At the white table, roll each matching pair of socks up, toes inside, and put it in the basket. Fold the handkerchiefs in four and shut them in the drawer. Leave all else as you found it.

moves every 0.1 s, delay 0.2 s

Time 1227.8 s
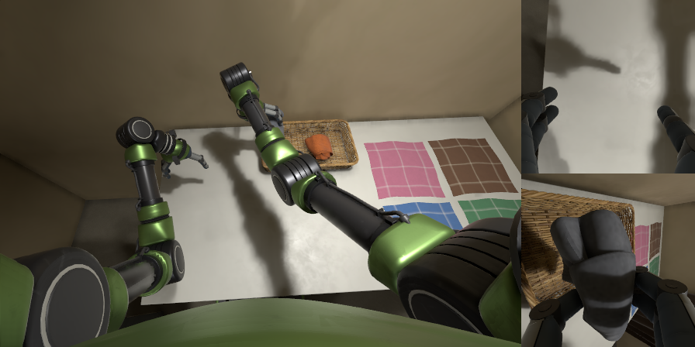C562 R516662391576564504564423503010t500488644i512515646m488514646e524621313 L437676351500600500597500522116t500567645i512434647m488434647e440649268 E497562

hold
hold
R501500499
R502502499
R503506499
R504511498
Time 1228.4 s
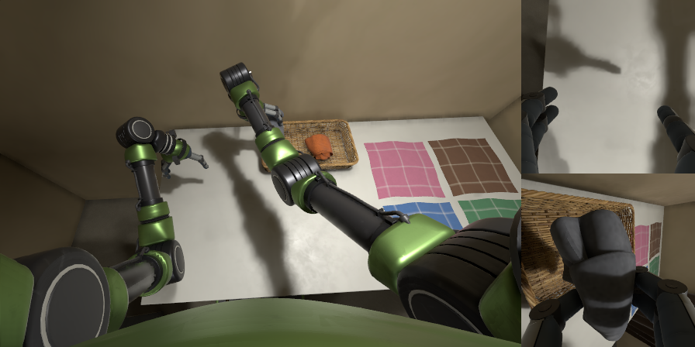C562 R516662391576564504564423503010t500488644i512515646m488514646e524621313 L437676351500600500597500522116t500567645i512434647m488434647e440649268 E497562

R506516498
R507521499
R508523499
R509524499
R510522499
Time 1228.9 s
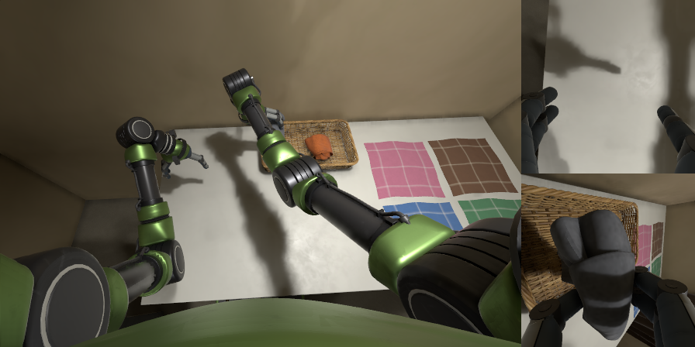C562 R517667391577564504564423503010t500488644i512515646m488514646e525622312 L437676351500600500597500522116t500567645i512434647m488434647e440649268 E497562

R511520499
R512517499
R513516499
R513515500
R514515500
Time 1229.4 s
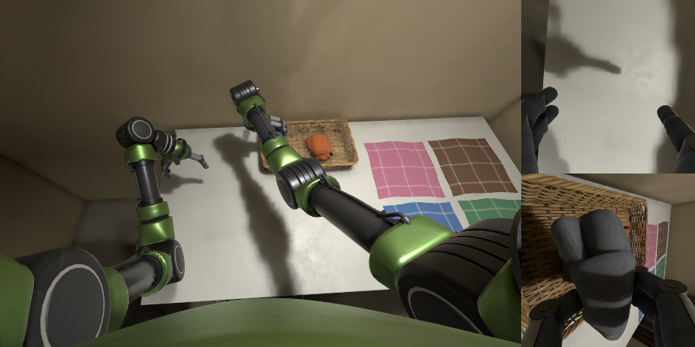C562 R522677391577564504564423503010t500488644i512515646m488514646e528624311 L437676351500600500597500522116t500567645i512434647m488434647e440649268 E497562

R514515500
R514514499
R514514499
R514514499
R514514500
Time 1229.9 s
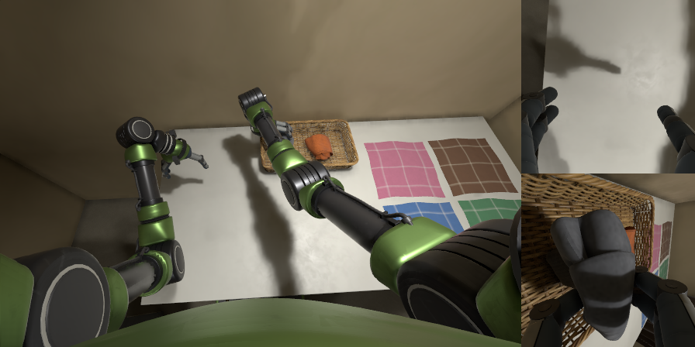C562 R527685392577564504564423503010t500488644i512515646m488514646e531625311 L437676351500600500597500522116t500567645i512434647m488434647e440649268 E497562

R514514500
R514514499
R514514499
R513514499
R512514499
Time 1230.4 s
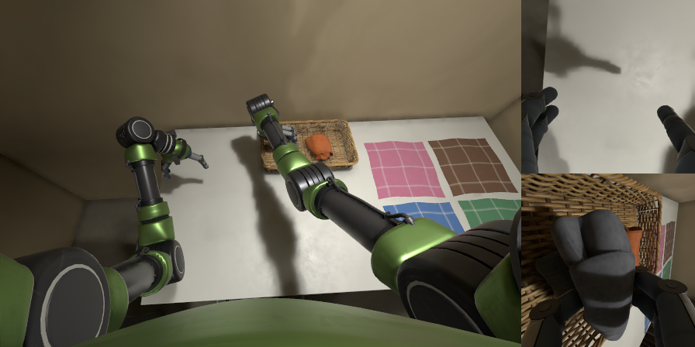C562 R533691392577564504564423503010t500488644i512515646m488514646e533627311 L437676351500600500597500522116t500567645i512434647m488434647e440649268 E497562

R510513499
R507512499
R505510499
R503508499
R502505499
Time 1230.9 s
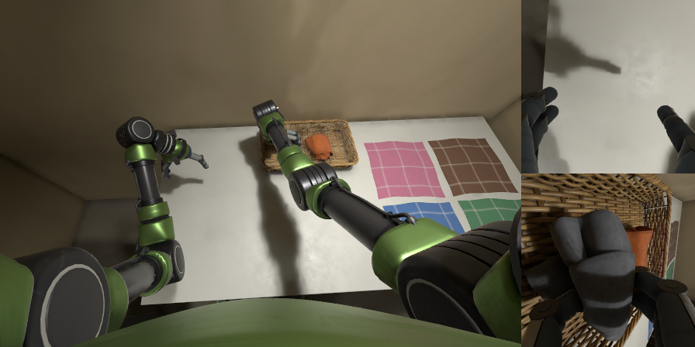C562 R538698392577564504564423503010t500488644i512515646m488514646e535627311 L436676351500600500597500522116t500567645i512434647m488434647e440649268 E497562

hold
hold
hold
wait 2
R500500499500500501500
R499500499500500503500
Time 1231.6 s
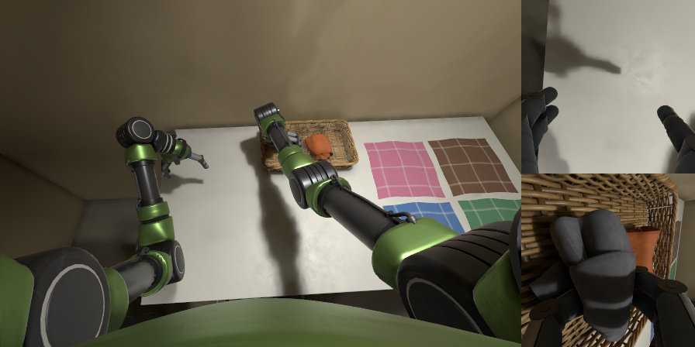C562 R539700392576564504564423503010t500488644i512515646m488514646e535626312 L436676351500600500597500522116t500567645i512434647m488434647e440649268 E497562

R498499499500500506500t500505498
R497499498499500509500t500503499i500496499m500496499
R496500498499500511500t500497501i500501500m500501500
R495500499499500513500t500493501i500503500m500504500
R495500499500500513500t500492501i500504500m500505500
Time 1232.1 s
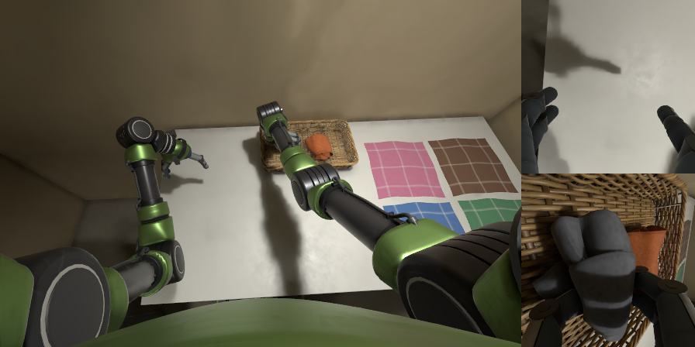C562 R538701392571570504570429504010t500487644i512516646m488514646e537627311 L437676351500600500597500522116t500567645i512434647m488434647e440649268 E497562

R494500498500500513500t500491500i500505500m500507500
R493499498499500513500t500493500i500505500
R492498499499500513500i500504500m500505500
R491498499499500514500t500496500i500505500m500505500
R490498498499500515500
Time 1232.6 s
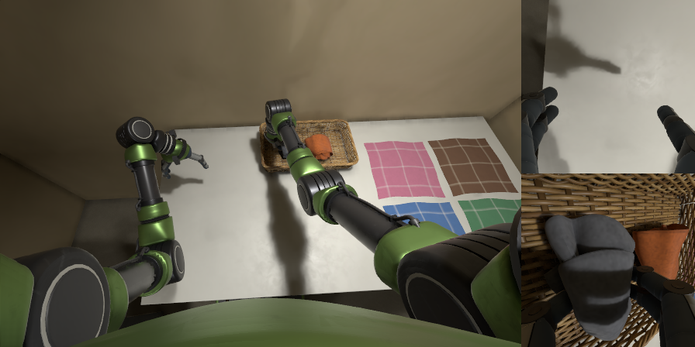C562 R534701392556583503583444504029t500476645i512522646m488522646e540630309 L436676351500600500597500522116t500567645i512434647m488434647e440649268 E497562

R491497498499500517500
R492497498499500518500
R492496499500500519500t500496500i500504500m500504500
R493496498499500520500
R493494499499500520500
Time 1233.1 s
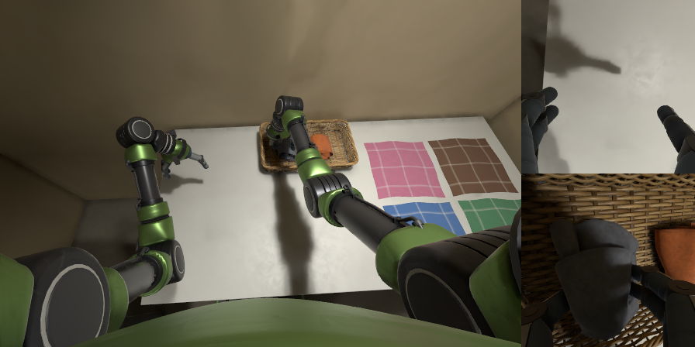C562 R529701392533594502594467505036t500473645i512526646m488526646e544632307 L436676351500600500597500522116t500567645i512434647m488434647e440649268 E497562

R494494499499500520500
R495493499499500520500t500497500i500503500m500503500
R496491499499500518500
R497489499499501516500
R497485499500500511500
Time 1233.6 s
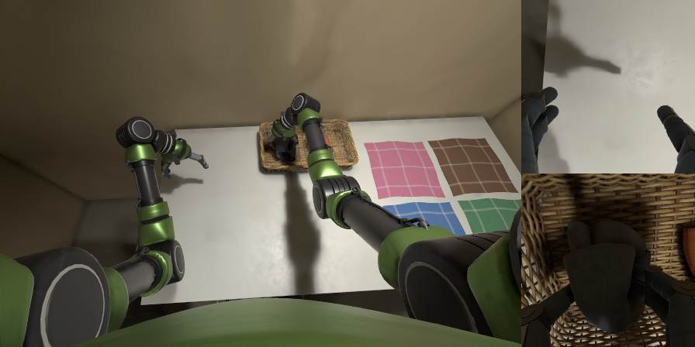C562 R525699391503600500600497506046t500468645i512531646m488531647e550634306 L436676351500600500597500522116t500567645i512434647m488434647e440649268 E497562

R498481498500500506500
R498477498500500501500
R499475497500500497500
R500474494500500494500
R502474491500500492500
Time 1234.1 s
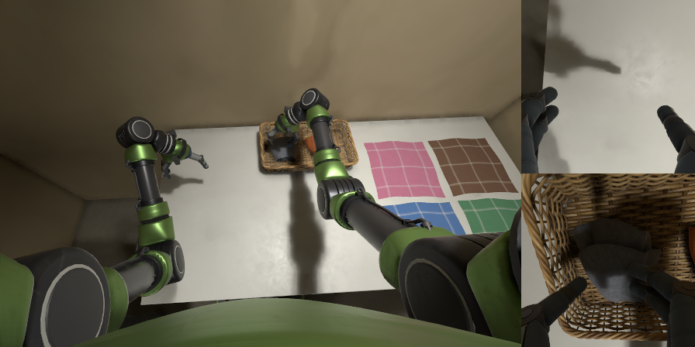C562 R524691391491600500599509505048t500467645i512532646m488532646e553634306 L436676351500600500597500522116t500567645i512434647m488434647e440649268 E497562

R504475487500500489500
R505476485501500488500t500496500i500504500m500504500
R505480485501500489500
R504484487500500490500i500504500m500504500
R503489491
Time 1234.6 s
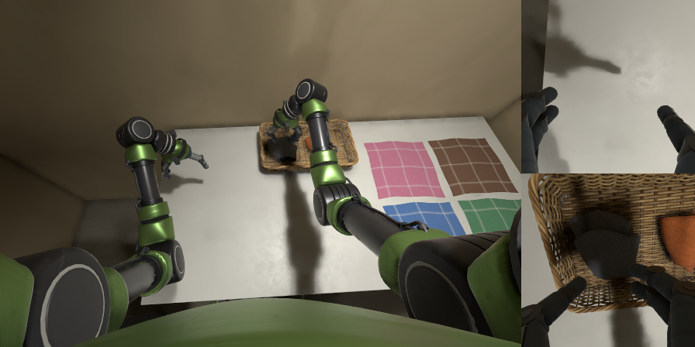C562 R525680387505600501600495505051t500465645i512534646m488534646e551636303 L436676351500600500597500522116t500567645i512434647m488434647e440649268 E497562

R502494495500500496500
hold
hold
hold
hold
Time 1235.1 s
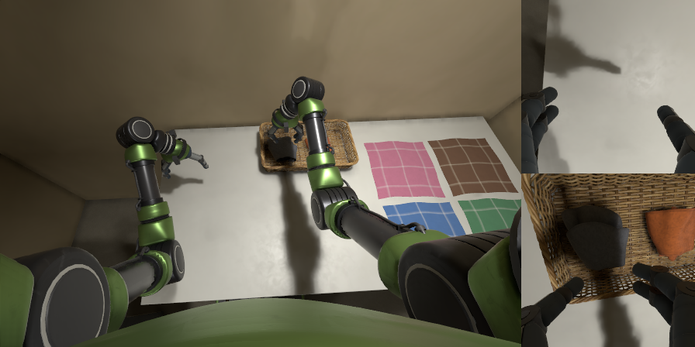C562 R527676384513599501599487505056t500463645i512536646m488536646e549637301 L436676351500600500597500522116t500567645i512434647m488434647e440649268 E497562

B495499500
B489499500
B481498500
B474497500
B467496500
R501498497 B461495500
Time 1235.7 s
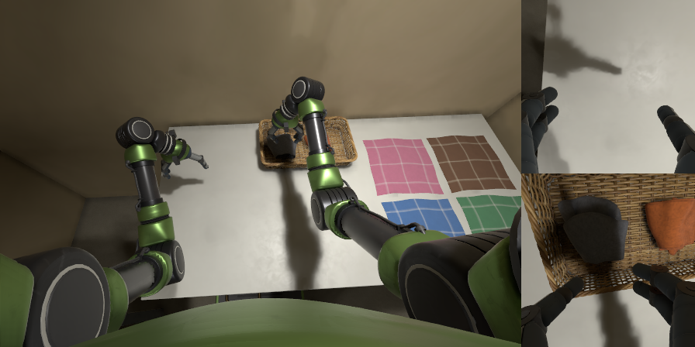C562 R527677383513599501599487505056t500463645i512536646m488536646e549637300 L437676350500600500597500522116t500567645i512434647m488434647e440649268 E497562

B456494500
B451493500
B446493500
B441493500
B437493499
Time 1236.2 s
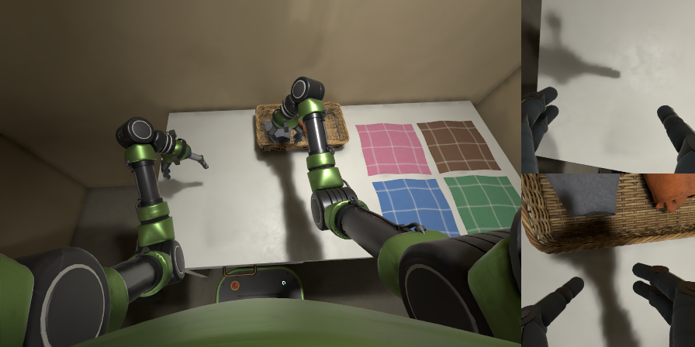C562 R527676384513599501599487505056t500463645i512536646m488536646e549637303 L437676350500600500597500522116t500567645i512434647m488434647e440649270 E497562

B434492499
B432491500
B430491500
B429491500
B429491500
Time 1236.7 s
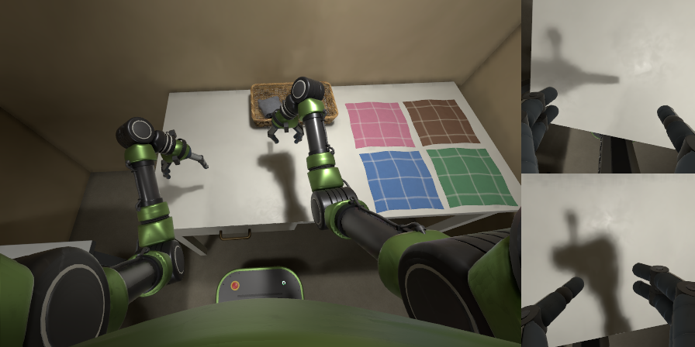C562 R527676384513599501599487505056t500463645i512536646m488536646e549638304 L437676351500600500597500522116t500567645i512434647m488434647e440649272 E497562

B430491500
B430491500
B432492500
B435492499
B438492499
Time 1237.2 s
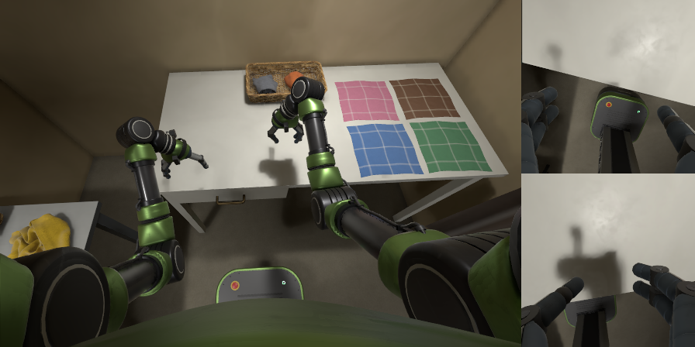C562 R527676384513599501599487505056t500463645i512536646m488536646e549637305 L436676351500600500597500522116t500567645i512434647m488434647e440649272 E497562

B441492500
B446493500
B451494500
B457495500
B463496500
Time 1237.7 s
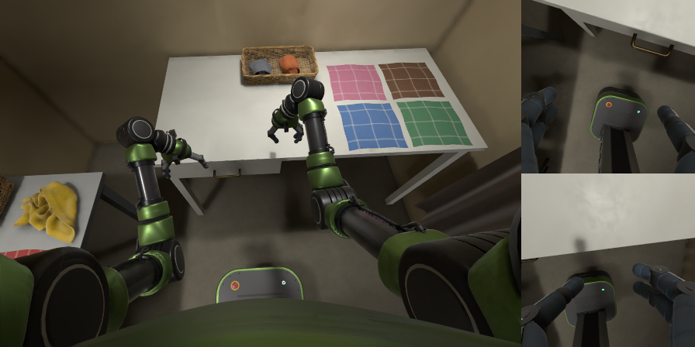C562 R526676385513599501599487505056t500463645i512536646m488536646e549637304 L436676351500600500597500522116t500567645i512434647m488434647e440649272 E497562

B469496500
B475497500
B482498500
B490499500
hold
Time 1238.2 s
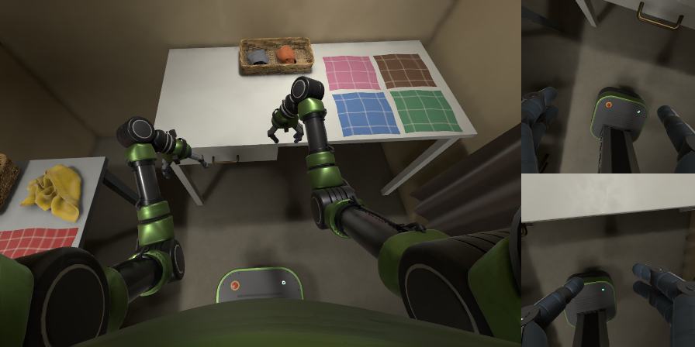C562 R526676385513599501599487505056t500463645i512536646m488536646e549637303 L436676352500600500597500522116t500567645i512434647m488434647e440649270 E497562

hold
hold
hold
hold
hold
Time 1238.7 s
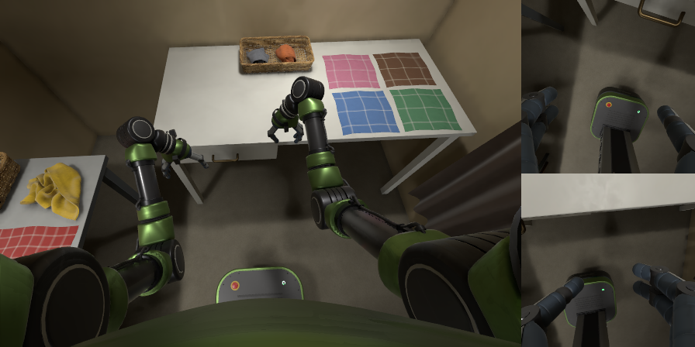C562 R527677384513599501599487505056t500463645i512536646m488536646e549637300 L437676351500600500597500522116t500567645i512434647m488434647e440649268 E497562

hold
hold
hold
hold
hold
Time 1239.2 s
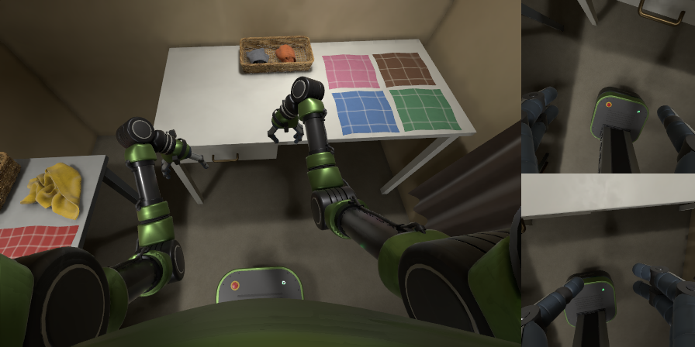C562 R527676384513599501599487505056t500463645i512536646m488536646e549637301 L436676351500600500597500522116t500567645i512434647m488434647e440649268 E497562

hold
L500500499
R500504499e500504502 L500504499e500505502
R500512499e500512502 L500512499e500513502
R500522499e500520501 L501521499e500521501
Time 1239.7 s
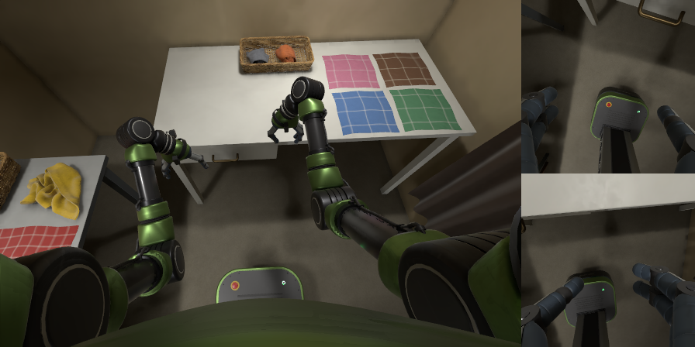C562 R527676384513599501599487505056t500463645i512536646m488536646e549637301 L436676351500600500597500522116t500567645i512434647m488434647e440649268 E497562

R501528499e500524501 L501528499e500524500
R501530499e500525500 L501530499e500525500
R501528499e500524501 L500528499e500525500
R500524499e500524501 L500524499e500524501
R500522499e500523502 L500523499e500524502
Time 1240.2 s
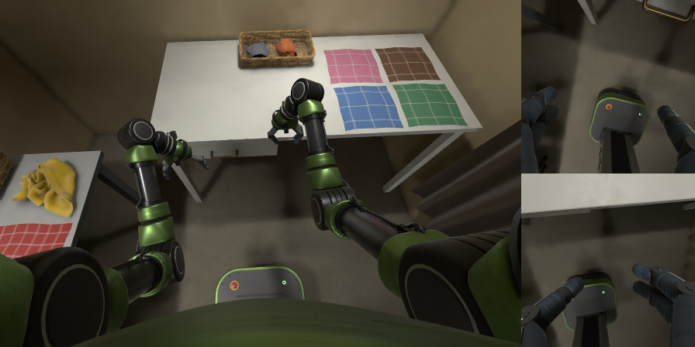C562 R527678384513599501599487505056t500463645i512536646m488536646e549636300 L437678351500600500597500522116t500567645i512434647m488434647e440648268 E497562

R500522499e500523502 L500523499e500524502
R500520499e500523502 L500520499e499524503
R500513499e500519503 L500512499e499519504
hold
L501500499
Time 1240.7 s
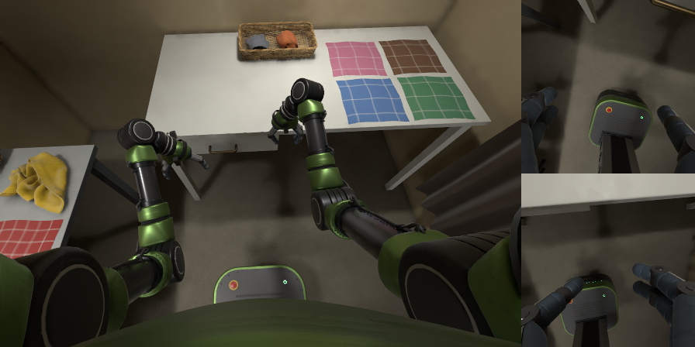C562 R527677384513599501599487505056t500463645i512536646m488536646e549636301 L436677351500600500597500522116t500567645i512434647m488434647e440648268 E497562

hold
hold
R501500499
hold
L500500500
L501500500501501501500
